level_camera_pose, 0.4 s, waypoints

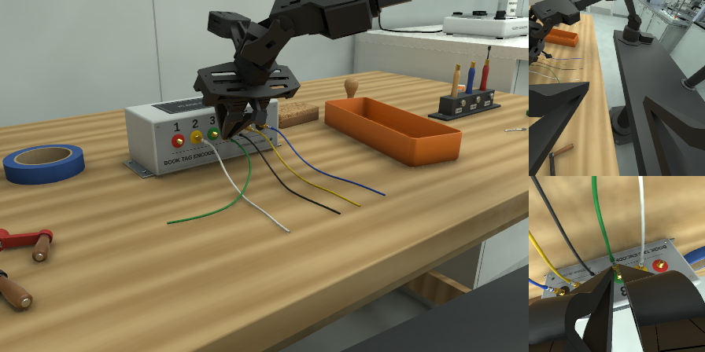R -57 198 678, -41 80 43, -78 -7 -62, 7. L -151 -12 276, 83 50 26, 28 3 -96, 66. Camera 264, 0 37 93, 100 1 0
R486550420459580543422493438007 L462497319583550526528503404066

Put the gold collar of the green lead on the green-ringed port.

R485549420459580543422493438000
